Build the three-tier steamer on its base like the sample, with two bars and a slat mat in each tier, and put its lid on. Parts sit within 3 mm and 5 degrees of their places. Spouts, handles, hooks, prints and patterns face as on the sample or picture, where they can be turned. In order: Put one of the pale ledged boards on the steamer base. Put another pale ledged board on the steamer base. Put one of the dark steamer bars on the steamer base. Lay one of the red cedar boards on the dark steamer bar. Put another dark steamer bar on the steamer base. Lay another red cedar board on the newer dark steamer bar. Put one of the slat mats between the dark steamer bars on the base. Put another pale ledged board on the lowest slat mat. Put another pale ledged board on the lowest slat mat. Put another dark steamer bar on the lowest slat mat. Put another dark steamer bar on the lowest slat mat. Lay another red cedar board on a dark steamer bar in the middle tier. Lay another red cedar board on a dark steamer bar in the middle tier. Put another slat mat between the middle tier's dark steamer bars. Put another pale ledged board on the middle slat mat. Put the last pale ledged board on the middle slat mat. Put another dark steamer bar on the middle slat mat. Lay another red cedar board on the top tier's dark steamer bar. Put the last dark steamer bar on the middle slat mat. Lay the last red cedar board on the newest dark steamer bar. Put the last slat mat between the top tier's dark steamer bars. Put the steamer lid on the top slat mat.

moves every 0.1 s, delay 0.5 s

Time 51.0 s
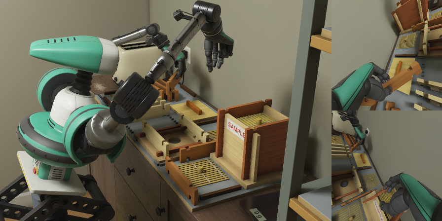C524 R536618594500600500549500587031t515524624i524570625m506569625r490540566l479539559e479613518 L508672714500600501407500537008t515465624i522442626m505442625r490460566l479461560e408653728

L491501444499519500500
L491502445499519500500
L491503446499519500500e522498493
L492504448499518500500e523495491
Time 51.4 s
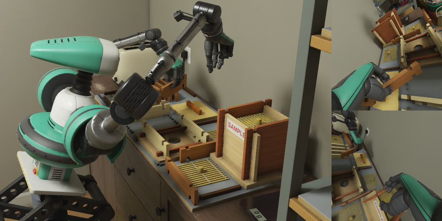C524 R536619594500600500549500587031t515524624i524570625m506569625r490540566l479539559e479614518 L504673691500600501421500561008t515465624i522442626m505442625r490460566l479461560e410653728

L493506452500516500500
L494508466500512500500
L496511481499508500500
L499508493
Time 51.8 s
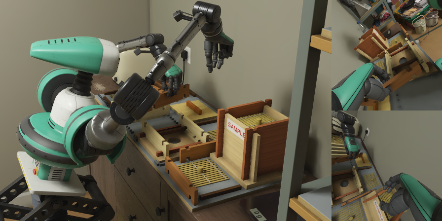C524 R536619594500600500549500587031t515524624i524570625m506569625r490540566l479539559e479614518 L500674667500600501440500580008t515465624i522442626m505442625r490460566l479461560e418653726

hold
L500499500500500500500
hold
L499500500
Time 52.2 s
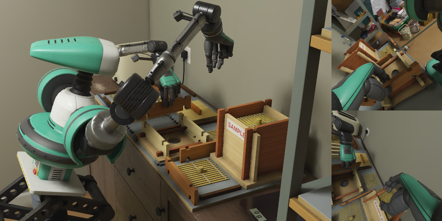C524 R536619594500600500549500587031t515524624i524570625m506569625r490540566l479539559e479614518 L498677650500600501458499591008t515465624i522442626m505442625r490460566l479461560e427652723

L499503500498500500500
L499507500497500501500
L499512500
L500515500498500500500
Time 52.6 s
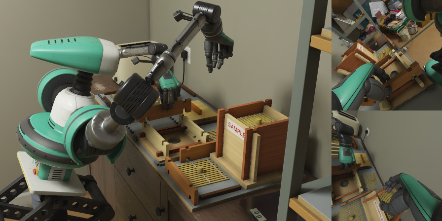C524 R536619594500600500549500587031t515524624i524570625m506569625r490540566l479539559e479614518 L498678649500600500460500592008t515465624i522442626m505442625r490460566l479461560e428653722

L500514500
L499512500
L499512500
L500512500
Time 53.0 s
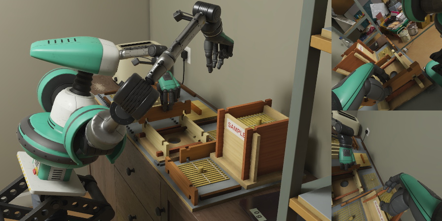C524 R536619594500600500549500587031t515524624i524570625m506569625r490540566l479539559e479614518 L497680649499600497460502592008t515465624i522442626m505442625r490460566l479461560e427654723

L500511500
L500508500
L500504500
L500501500
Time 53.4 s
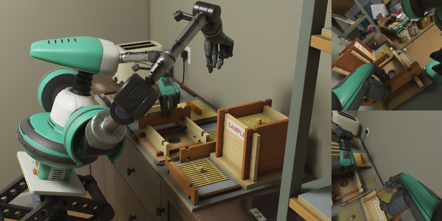C524 R536619594500600500549500587031t515524624i524570625m506569625r490540566l479539559e479614518 L497686649500600496460504592008t515465624i522442626m505442625r490460566l479461560e426657724

Le499496500
hold
hold
Lt501492498i499505499m500504499
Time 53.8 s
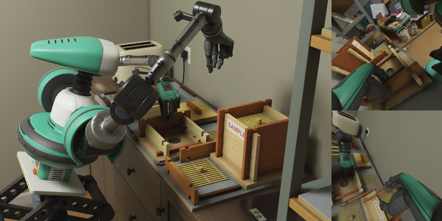C524 R536619594500600500549500587031t515524624i524570625m506569625r490540566l479539559e479614518 L497690649500600496460504592008t515465624i522442626m505442625r490460566l479461560e426659724

L499499500t500497499i500502499m500501499
Lt500501500i500499500m500499500
Lt500501500i500498500m500498500
Lt500502500i500498500m500498500
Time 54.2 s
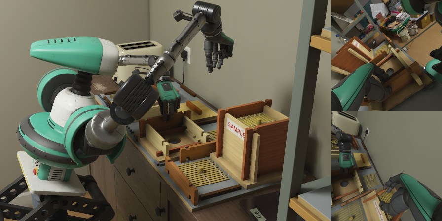C524 R536619594500600500549500587031t515524624i524570625m506569625r490540566l479539559e479614518 L497690649500600496460504592008t515465624i522442626m505443625r490460566l479461560e426659724

Lt500502500i500498500m500497500
Lt500505500i500494500m500495500
Lt500505500i500493500m500494500
Li501495499m501495500
hold
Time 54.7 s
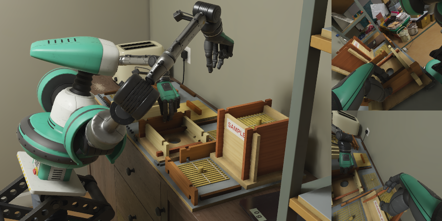C524 R536619594500600500549500587031t515524624i524570625m506569625r490540566l479539559e479614518 L497690649500600496460504592011t515467625i522440626m505441625r490460566l479461560e425659724

L500499499
L501491500
L504482502
L518479510501499500500
